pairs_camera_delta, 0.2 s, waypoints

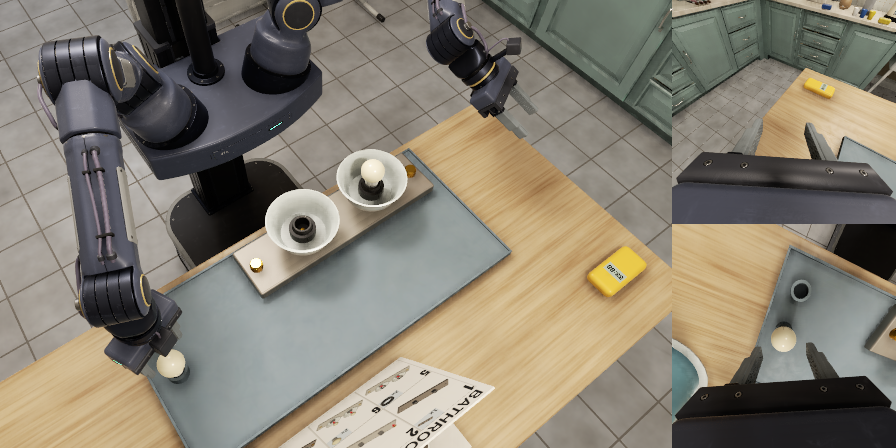R -283 207 894, -1 51 86, 46 -76 46, 62. L 377 -207 1094, 74 61 30, -44 77 -47, 60. Base. Camera 1006, 1 -51 -86

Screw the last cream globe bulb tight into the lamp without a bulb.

R: position x=+0 y=+30 z=+51 | L: position x=+0 y=+0 z=+0 | base forward=+0 left=+0 turn_left=+0.0
